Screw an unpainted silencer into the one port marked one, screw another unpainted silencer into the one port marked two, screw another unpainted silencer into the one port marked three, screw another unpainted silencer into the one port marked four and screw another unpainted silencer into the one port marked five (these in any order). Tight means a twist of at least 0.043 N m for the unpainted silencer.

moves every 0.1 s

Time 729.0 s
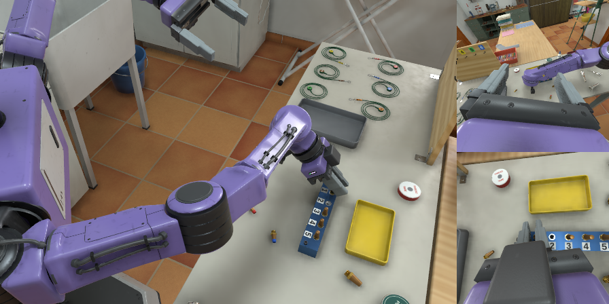C546 R568683398565574482473500404014e489626339 L501598422580532449440532427094e389594498

R478500511
R478501507
R482501497
R493500490501498500500
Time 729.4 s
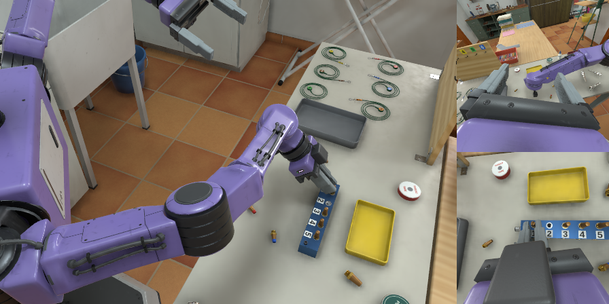C546 R561683400565574483475500403012e489623337 L500598423580532449440532426094e389594499

R506499487
R515499487 L501500497
R521501488500499501500
R521502493
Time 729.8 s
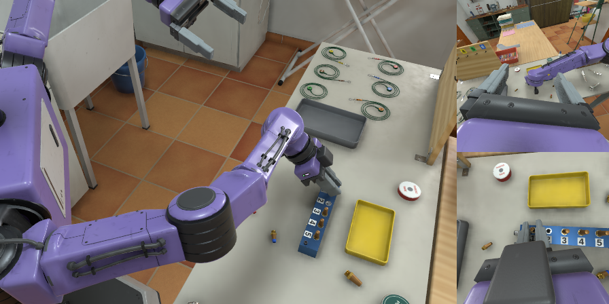C546 R565683398565575486478501402015e490623333 L500598423580532449440532426094e389594498

R517502503
R507501510
R495499512499500499500
R485499511499499499500
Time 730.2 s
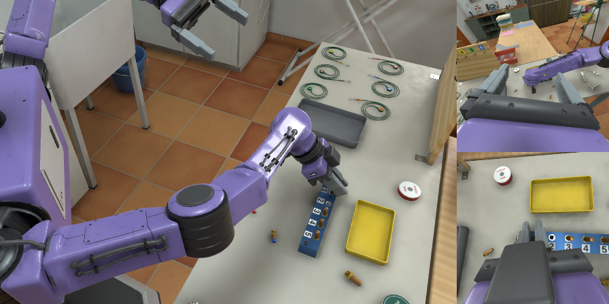C546 R568684399565574484477500403014e489625337 L501598421579532448440532427094e389594498

R478500512500498499500
R478501506
R482501497501498501500e503495482
R494500489501498501500e504497479
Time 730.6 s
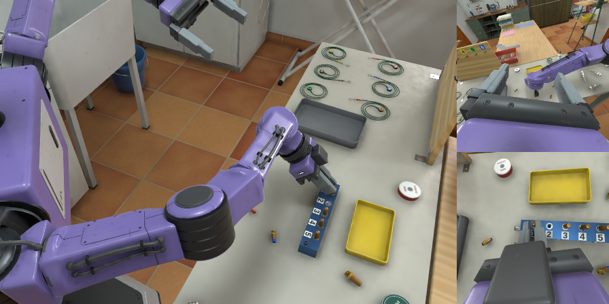C546 R561684400566574486479500402012e490623335 L500598423580532449440532426094e389594499

R506499487e503501484
R516498489500499500500
R521500488500499500500
R521502494
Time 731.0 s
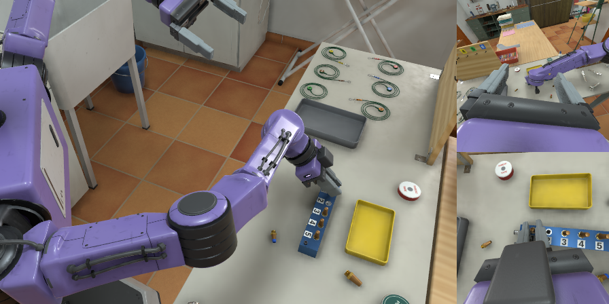C546 R565683398566575489482501402015e491624332 L500598423580532449440532426094e389594498

R516502504
R507501510
R494499512
R484499511499499499500
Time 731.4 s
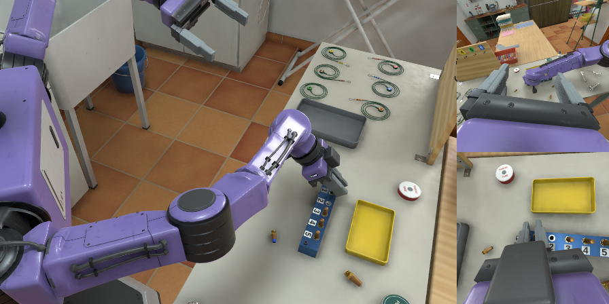C546 R568684399565574487480500402014e490626336 L501598422579532448440532427094e389594498

R478500511500498500500
R478501505500497500500
R482501496
R494500489
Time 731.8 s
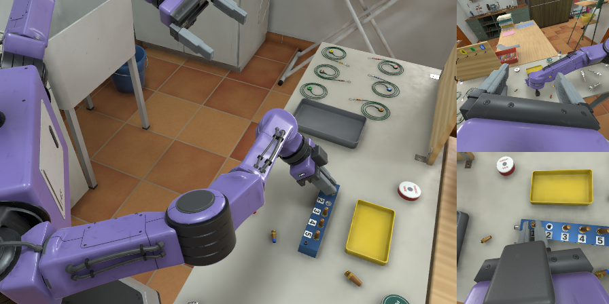C546 R561684400566574489483500401012e490623333 L500598423580532449440532426094e389594499

R507499487
R516499489501499500500
R522500489
R521502492500500500500
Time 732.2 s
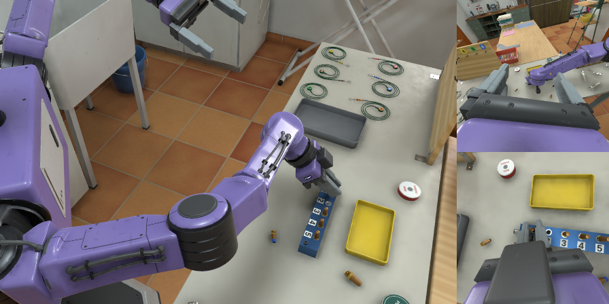C546 R565684398566574491485501401015e491624330 L500598423580532449440532426094e389594498

R516502497
R509502500
hold
hold
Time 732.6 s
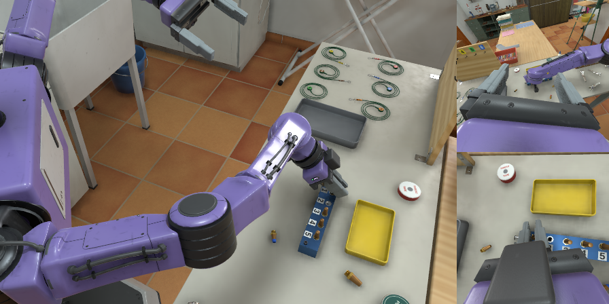C546 R568684398566574490485501401013e491625332 L500598422580532448440532427094e389594498

R501501501
hold
L500500500
R500500500
hold
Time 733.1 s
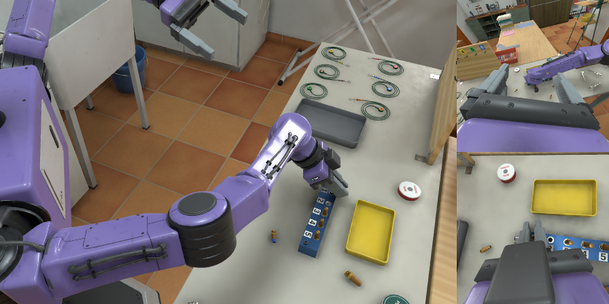C546 R569684398566574490485500401012e490625333 L500598422580532449440532427094e389594498

R499499501
R500499505
R500499509
R494499509500499500500
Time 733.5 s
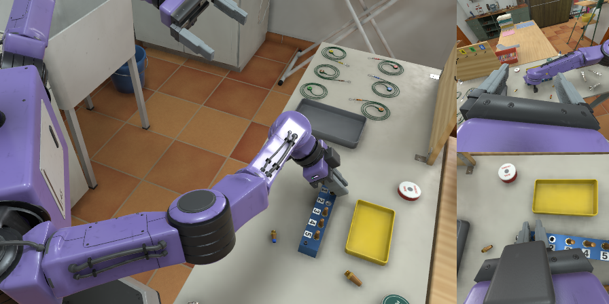C546 R569684399566574490484500401014e490625334 L500598422580532449440532427094e389594498

R487499509500498500500
R480500509500497500500
R477501508500496500500 L498500503
R479502500e503498484
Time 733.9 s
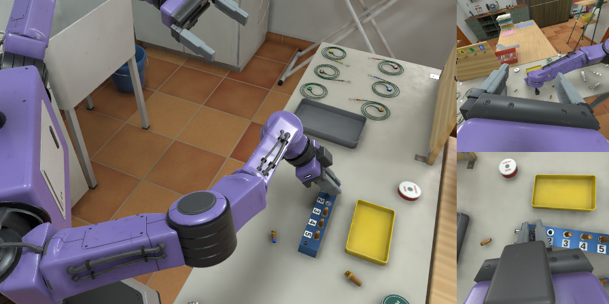C546 R564684400567574491487499401014e490624333 L500598422580532449440532427094e389594498

R487501491
R501500488501498501500 L500500502
R513498487 L501500499
R520499490501498500500
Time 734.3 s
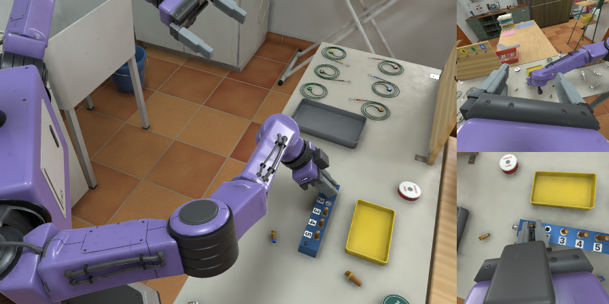C546 R563684399566575494491500400015e491624328 L500598423580532449440532426094e388594499

R523501492
R519502501500499500500
R512502509
R500501511499499500500
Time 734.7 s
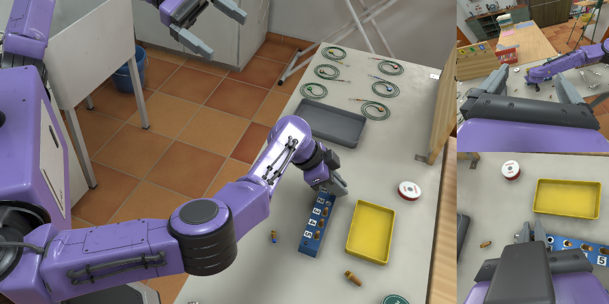C546 R569685399566575495492501400012e491626330 L500598422580532448440532427094e389594498

R488499511499498499500 L501500500
R480499509499497499500 L499499503
R478500507500497500504
R489500503
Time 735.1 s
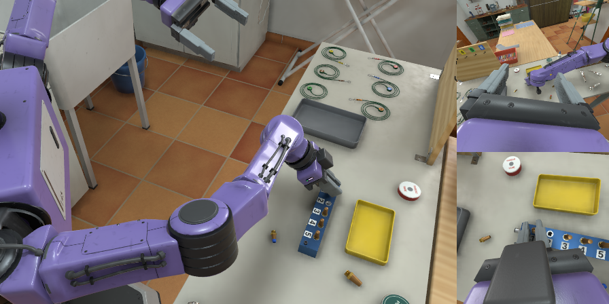C546 R564685400567574496494500400018e491624330 L501598422580532449440532427094e389594498

R501499499
R509498495
hold
hold
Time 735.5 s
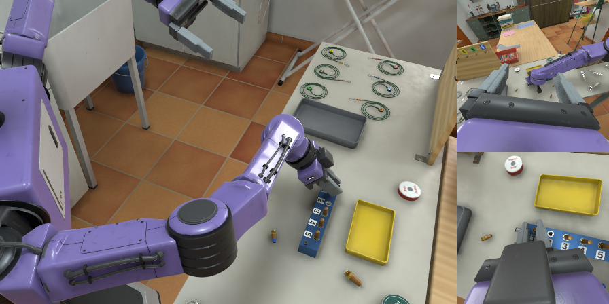C546 R565684400567574497495500400017e491624329 L500597423580532449440532426094e389594499

hold
hold
hold
hold
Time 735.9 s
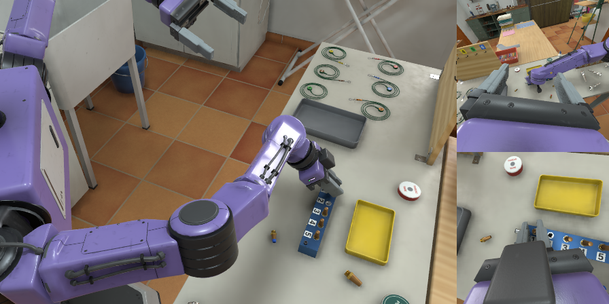C546 R566684400567575497495500400017e491624329 L500598423580532449440532426094e389594499

hold
hold
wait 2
L500500499
hold
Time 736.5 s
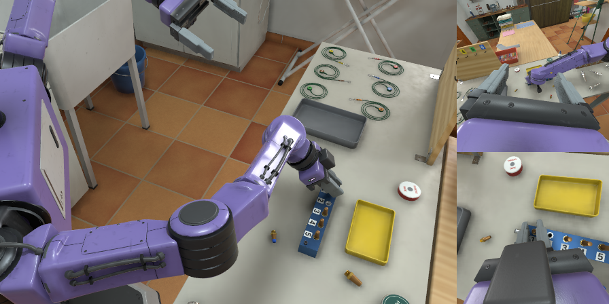C546 R566684399567575497495500400017e491624329 L500598422580532449440532426094e389594499

R500499501500500500495
R498499507
R494499510
R487501509
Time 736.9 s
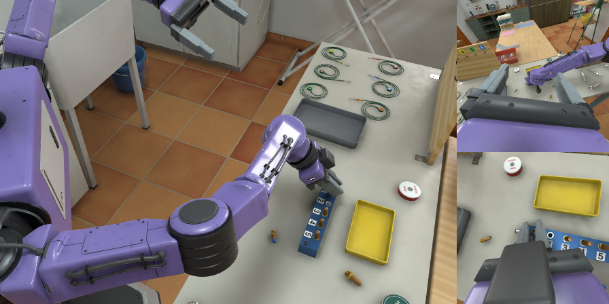C546 R565684399567574496494500400015e491624330 L501598422580532449440532427094e389594498

R484502503
R485502493
R495500488
R507498488
